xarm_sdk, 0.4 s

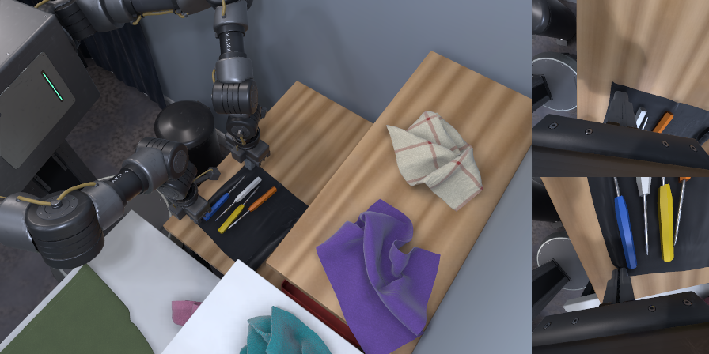R 478 25 813, 3 0 -100, 97 -22 3, 2. L 536 222 817, 2 0 -100, 97 -23 2, 0. Base. Camera 858 -269 1842, -23 41 -88, 90 44 -3
right.set_servo_cartesian([477.8, 24.9, 813.1, 178.3, -0.2, 77.1])
right.set_gripper_position(13)
left.set_servo_cartesian([535.9, 221.8, 816.6, 179.1, 0.1, 76.8])
left.set_gripper_position(0)
base.move(0.0, 0.0, 0.0)

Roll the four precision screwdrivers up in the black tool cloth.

right.set_servo_cartesian([478.6, 24.3, 810.9, 178.3, -0.1, 77.1])
right.set_gripper_position(21)
left.set_servo_cartesian([537.6, 221.8, 824.4, 179.7, 0.0, 76.8])
left.set_gripper_position(216)
base.move(-0.1, 0.0, 0.0)
